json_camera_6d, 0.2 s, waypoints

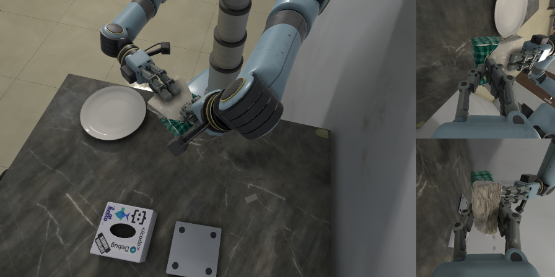R -90 -97 567, 68 70 -19, 15 -40 -91, 34. L -37 -49 521, -41 -3 91, -53 -80 -27, 3. Camera 1400, 5 -43 -90
{"right": {"position": [-0.090, -0.097, 0.567], "rotation": [0.714, -0.590, 0.378, 0.151, -0.397, -0.905], "gripper": 0.034}, "left": {"position": [-0.037, -0.049, 0.521], "rotation": [-0.743, 0.593, -0.311, -0.531, -0.804, -0.267], "gripper": 0.003}}

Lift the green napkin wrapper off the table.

{"right": {"position": [-0.093, -0.099, 0.569], "rotation": [0.713, -0.591, 0.378, 0.150, -0.397, -0.905], "gripper": 0.024}, "left": {"position": [-0.033, -0.045, 0.518], "rotation": [-0.738, 0.597, -0.315, -0.539, -0.802, -0.256], "gripper": 0.002}}
